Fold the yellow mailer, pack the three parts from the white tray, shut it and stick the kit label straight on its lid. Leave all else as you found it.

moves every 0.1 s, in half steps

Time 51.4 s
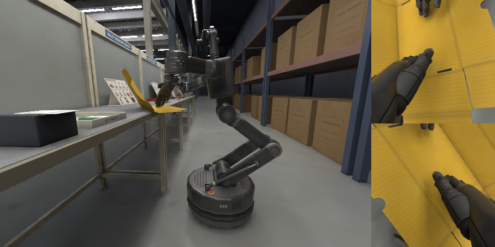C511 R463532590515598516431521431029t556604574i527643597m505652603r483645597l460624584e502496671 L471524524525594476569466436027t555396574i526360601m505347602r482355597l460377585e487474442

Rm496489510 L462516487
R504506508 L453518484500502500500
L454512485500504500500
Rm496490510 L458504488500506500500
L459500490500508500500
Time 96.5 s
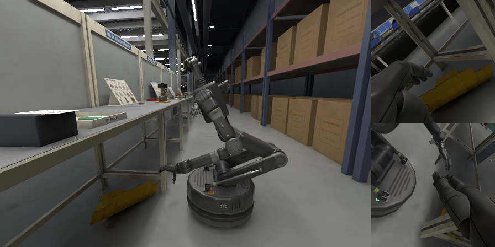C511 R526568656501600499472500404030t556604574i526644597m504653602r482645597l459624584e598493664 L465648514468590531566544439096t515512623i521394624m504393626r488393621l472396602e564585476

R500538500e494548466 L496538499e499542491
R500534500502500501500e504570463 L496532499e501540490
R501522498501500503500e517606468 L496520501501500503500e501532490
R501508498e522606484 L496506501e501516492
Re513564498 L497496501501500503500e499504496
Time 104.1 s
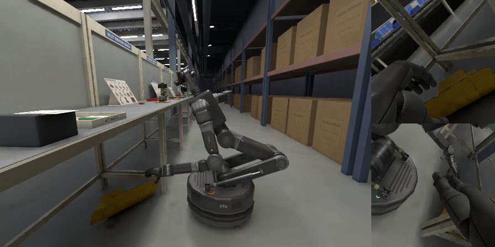C511 R526575656500600500472500404030t556604574i526644597m504653602r482645597l459624584e601516657 L433660530465589529565546439054t515487625i521420626m505416626r488419621l473411609e539608482

L402516554499498502500t500498500i500504500m500510500r500505500l500509501e401524526
L403514552499498504500t500498500i500504500m499505500r500504500l500507499e400516521
L408518549t500498500m499504500l500501499e398508514
L425538540m500502500l500504500e410502518
L449562532t500496499i500503499m500503499e422496518
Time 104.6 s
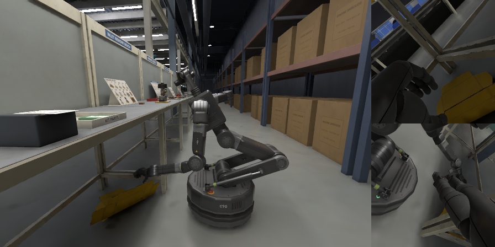C511 R526575656500600500472500404030t556604574i526644597m504653602r482645597l459624584e601516657 L410668542463589528564546439042t515482625i521425626m504425626r488424621l473421609e513612488

L464574526499498502500t500499500i500500499m500501500e434496533
L468572519i500499500
L476560515t500501500m500499500
L480550516
L481544513
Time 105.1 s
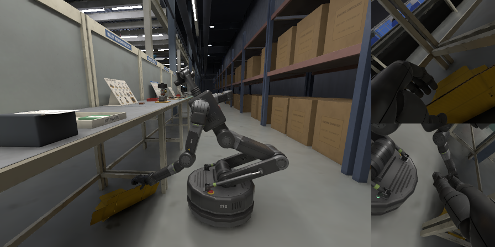C511 R526575656500600500472500404030t556604574i526644597m504653602r482645597l459624584e601516657 L403685547462588528564547439042t515482624i521424625m504425625r488424621l473422609e498611501

L481544513
L484536509498500499500
L489530507
L490526505
L494514511
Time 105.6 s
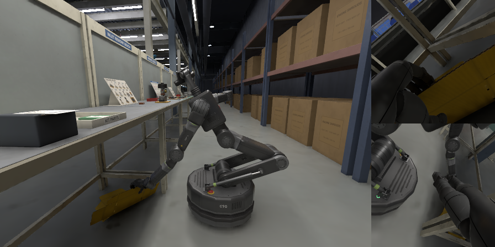C511 R526575656500600500472500404030t556604574i526644597m504653602r482645597l459624584e601516657 L399693549463589527565546439042t515482624i521424625m504425625r488424621l473422609e481604511

Le449470506
hold
hold
hold
L502498501
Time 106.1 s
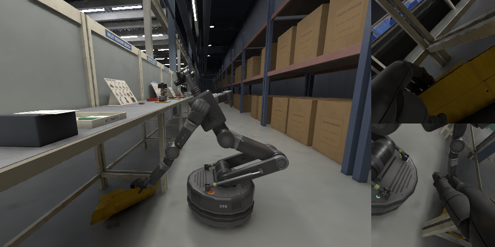C511 R526575656500600500472500404030t556604574i526644597m504653602r482645597l459624584e601516657 L399694550463589527565546439042t515482624i521424625m504425625r488424621l473422609e475600511

hold
Lt500495500i500505500m500505500r500505500l500504500
hold
Lt500495500i500505500r500505500l500504500
Lt500496500i500505500m500505500r500505500l500504500
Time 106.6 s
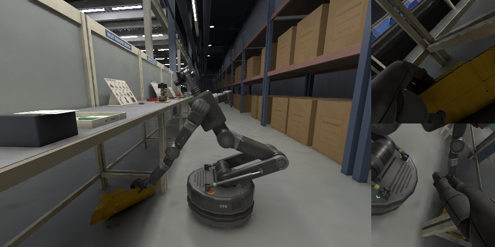C511 R526575656500600500472500404030t556604574i526644597m504653602r482645597l459624584e601516657 L399694550463589527565546439032t515477624i521430625m504430625r488430621l473427609e475600511

Lt500496500i500505500r500505500l500504500
Lt500496500i500505500m500505500r500505500l500504500
Lt500496500i500505500m500505500r500505500l500505500
Lt500496500i500505500m500505500r500505500l500505500
Lt500496500i500505500m500505500r500505500l500506500
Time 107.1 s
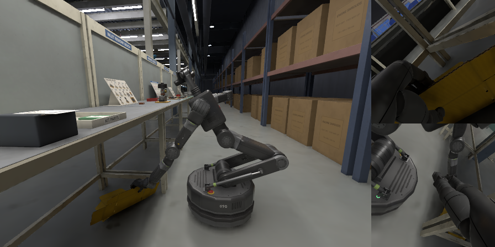C511 R526575656500600500472500404030t556604574i526644597m504653602r482645597l459624584e601516657 L399694550463589527565546439020t515472624i521437625m504437625r488437621l472433610e475600511

Lt500496500i500505500m500505500r500505500l500506500
Lt500496500i500505500m500505500r500505500l500506500
Lt500495500i500506500m500505500r500505500l500506500
Lt500495500i500506500m500505500r500505500l500506500
Lt500495500i500506500m500505500r500505500l500506500
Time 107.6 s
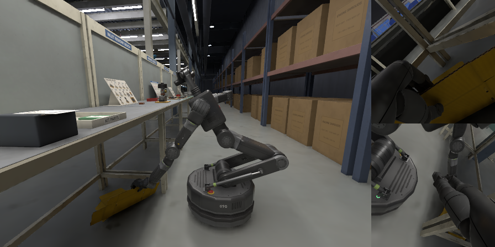C511 R526575656500600500472500404030t556604574i526644597m504653602r482645597l459624584e601516657 L399694550463589527565546439004t515464624i521446626m504445625r488445622l472443610e475600511

Lt500495500i500505500m500505500r500505500l500505500
Lt500495500m500504500
Lt500493498i500505498m500501499r500506500l501505500
Lt502479491i499512495m501504497r500503499
Lt504466482i498518491m501508495r501505497
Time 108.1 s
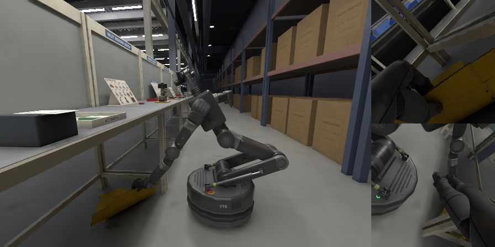C511 R526575656500600500472500404030t556604574i526644597m504653602r482645597l459624584e601516657 L399694550463589527565546439000t515462624i521449626m504448625r487449622l472450610e475600511

Lt505462478i498520489m501508495r501507497l501503499
Lt505463479i497521489m500509495r501506497
Li497522489r501505498
Lt504464480m500509496r501505497
Ll500501500
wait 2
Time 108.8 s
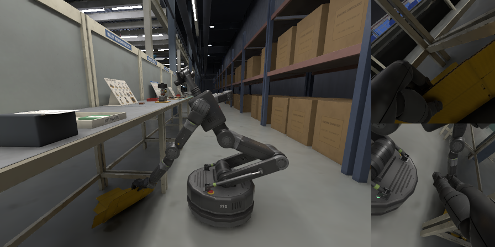C511 R526575656500600500472500404030t556604574i526644597m504653602r482645597l459624584e601516657 L399694550463589527564546439000t516461624i521448626m503449624r487451621l472452609e475600511

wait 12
L501498498i498523488m501508496l499500500
hold
L501498498
Le503504499
hold
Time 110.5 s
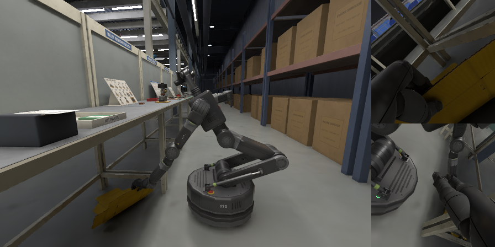C511 R526575656500600500472500404030t556604574i526644597m504653602r482645597l459624584e601516657 L399694550463589527564546439000t516460624i520448626m503449624r487451621l471452609e475600511

hold
Lt504464480l502501499
L503498492e520512498
L510492484e561536489
L516488478501496498500t503464480l499500500
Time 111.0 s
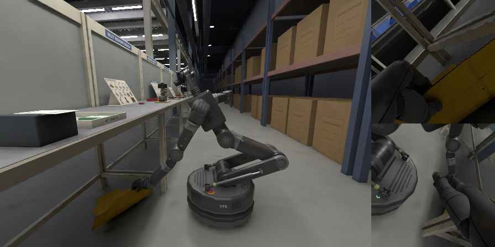C511 R526575656500600500472500404030t556604574i526644597m504653602r482645597l459624584e601516657 L400693548463589527565545439000t516460624i520448626m503450624r487451621l473453609e480604510

L522480480503496499500
L522478478502494501500
L527476471502494501500
L528472467503492499500
L530468461503492499500
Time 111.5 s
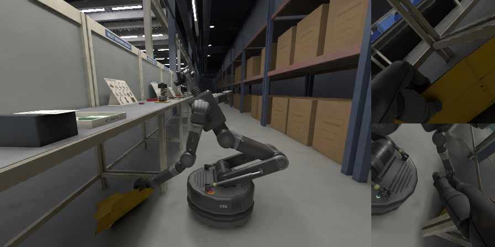C511 R526575656500600500472500404030t556604574i526644597m504653602r482645597l459624584e601516657 L406688541462589526569545443000t515460624i520448626m503450624r487451621l472452609e499611502

L533464458504490499500e564508441
L535462457504490499500e560502434
L537462458504490499500e558498439
L537462458504490499500e556496447
L536462455504490499500
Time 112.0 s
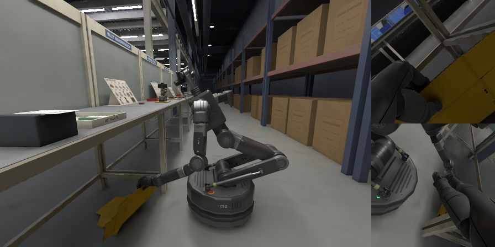C511 R526575656500600500472500404030t556604574i526644597m504653602r482645597l459624584e601516657 L416679530461589525574546451000t516460624i520448626m503450624r487451621l471452609e515612487

L534458456502488501500i498525487m502507496r501503499l499500500
L534452461501486503500e540474425
L531450470503486503500e543480447
L527452477505486504500e559496499
L522456480503486505500e569508540
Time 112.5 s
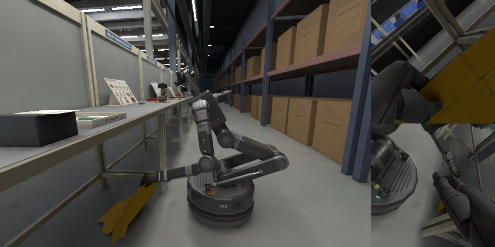C511 R526575656500600500472500404030t556604574i526644597m504653602r482645597l459624584e601516657 L423668522457587522578549461000t516460624i521448626m505449625r487451621l471451609e528608475

L525454477503484505500e575506555
L529448470503482505500e575500555
L532442467503480505500e576494555
L532438467503478505500e570490555
L532440467503478505500t502465481m500507497r501504498l501501499e566486556
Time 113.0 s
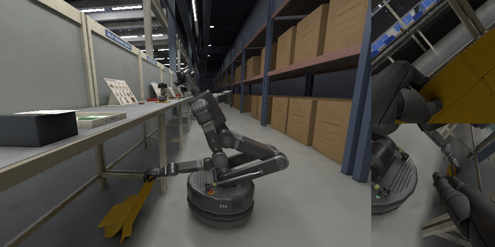C511 R526575656500600500472500404030t556604574i526644597m504653602r482645597l459624584e601516657 L431654514450585516582552475000t516460624i521448626m505449625r487451621l471451609e547608489

L534442467500480506500e559484556
L526456473501484504500e543486542
L513478487e519494519
Le503498503
hold
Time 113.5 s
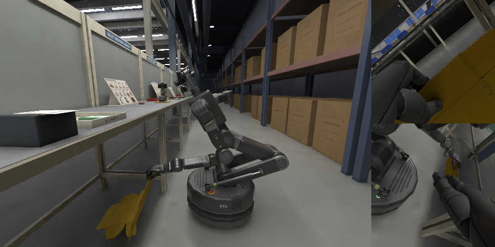C511 R526575656500600500472500404030t556604574i526644597m504653602r482645597l459624584e601516657 L435647509447584511583554483000t516460624i521448626m505449625r488451621l471451609e556605498

L498498499499500502500
hold
hold
hold
hold
L499498502
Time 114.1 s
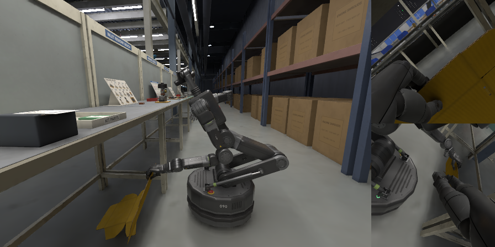C511 R526575656500600500472500404030t556604574i526644597m504653602r482645597l459624584e601516657 L435647509447584511582554483000t516460624i521448626m505449625r488451621l471451609e556605498

hold
L501498503
hold
hold
hold
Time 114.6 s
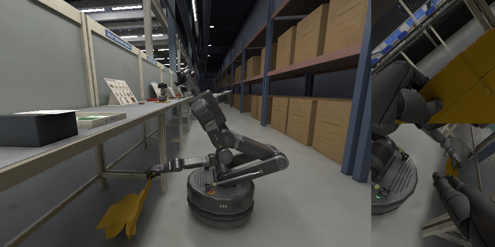C511 R526575656500600500472500404030t556604574i526644597m504653602r482645597l459624584e601516657 L435647510447584511582554483000t516460624i521448626m505449625r488451621l471451609e556605498

B498500500
B492500500
L501496498 B484500500
B475500500
B467500500
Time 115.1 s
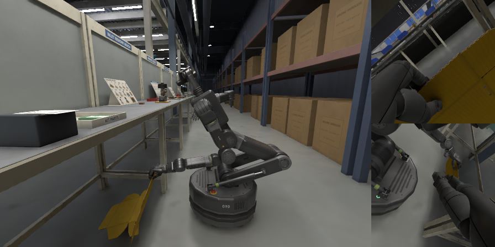C511 R532575655500600500472500404030t556604574i526644597m504653602r482645597l459624584e607516656 L441646509447584511582554483000t516460624i521448626m505449625r488451621l471451609e562605498

B459500500
B452500499
B447500499
B442500500
B436500500
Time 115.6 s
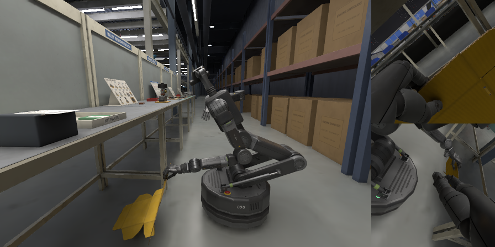C511 R557575653500600500472500404030t556604574i526644597m504653602r482645597l459624584e632516653 L466646507447584511582554483000t516460624i521448626m505449625r488451621l471451609e587605495

Lt501465481i497526486l502501500 B432500499
B429500499
B427500500
B426500500
B426500499
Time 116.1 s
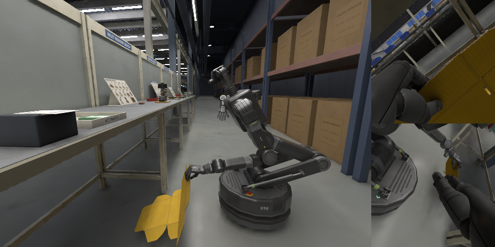C511 R594575648500600500472500404030t556604574i526644597m504653602r482645597l459624584e669516649 L503646503447584511582554482000t516460624i521448626m505449625r488451621l472452609e624605491

B427500499
B430500500
B433500500
B436500499
Ll500501500 B441500499
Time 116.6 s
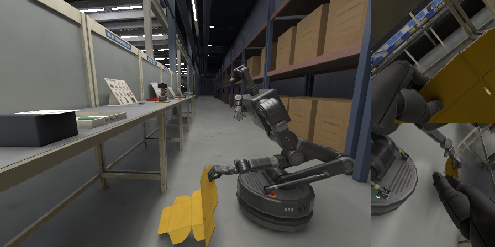C511 R631574644500600500472500404030t556604574i526644597m504653602r482645597l459624584e705516645 L539646499447584511582554482000t516460624i521448626m505449625r488451621l472452609e660605487

B445500500
B452500500
B459500500
B467500500
B474500500
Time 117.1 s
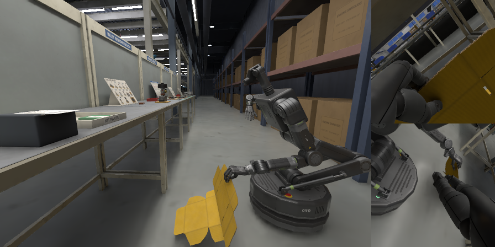C511 R654574642500600500472500404030t556604574i526644597m504653602r482645597l459624584e729516642 L561646496447584511582554482000t516460624i521448626m505449625r488451621l471452609e683605484

B482500499
B491500500
hold
hold
hold
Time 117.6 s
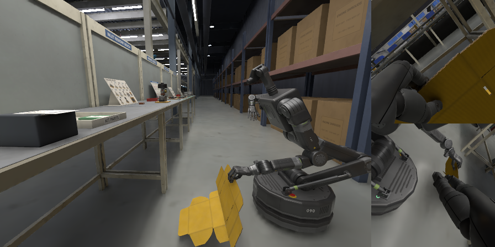C511 R659575641500600500472500404030t556604574i526644597m504653602r482645597l459624584e734516642 L567646495447584511582554482000t516460624i521448626m505449625r488451621l472452609e688605483

hold
hold
R501494498 L500492500e500496494
R501484498e503480503 L498480499e499486483
R503470499501500503500e507462511 L496466499501500503500e498470476
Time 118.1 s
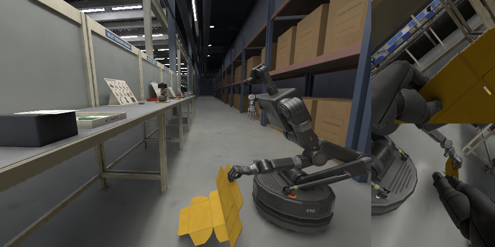C511 R659573641500600500472500404030t556604574i526644597m504653602r482645597l459624584e734515642 L567645496447584511582554482000t516460624i521448626m505449625r488451621l472452609e688604482

R503458499e511448518 L496454499501500504500e496454473
R503448499e511440525 L500446500e498446476
R501442498499500502500e509438524 L500440500e500446481
R501444498e507440523 L500444500e500448487
R501450498e507444523 L500450500e499448489
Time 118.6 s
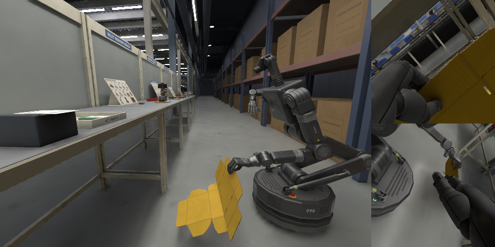C511 R660560641498600500472499404030t556604574i526644597m504653602r482645597l459624584e737500647 L566631496445583511581556482000t516460624i521448626m505449625r488451621l472452609e688592477

R500454500e504446525 L501456498e500448487
R498454499e504448525 L501456498e497450489
R499454497e503448522 L501456498t501466481i497527485l502501499e499450489
R499454497e503448522 L500456500e499450491
R501454498e501448522 L501456498e499450491
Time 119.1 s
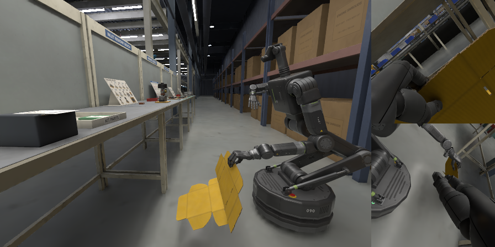C511 R660550641498600500472499404030t556604574i526644597m504653602r482645597l459624584e738486653 L566620496445583512581556482000t516460624i521448626m505450625r488452621l472452609e687579475

R498454499e501448522 L501456498e499450491
R498456499e499448521 L501460498e499452491
R499456497501500498500e498448518 L500460500e498452493
R499456497e498448518 L500460500e500452494
R498458499e498448518 L503460499l500501500e500452494
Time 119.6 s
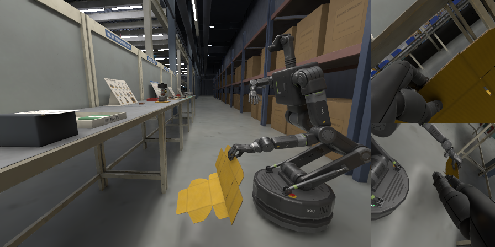C511 R660538641499600500472500404030t556604574i526644597m504653602r482645597l459624584e738473659 L567609496446583511581556482000t516460624i521448626m505450625r488452621l472452609e687566473

R498458499e497446516 L503460499501500498500e499452491
R499462497e495446515 L501466498e497452491
R497468497501500498500e492448518 L501474498e495452490
R496480499e491458514 L501486498e494466492
Re494478506 L501498498499500497500e497486495
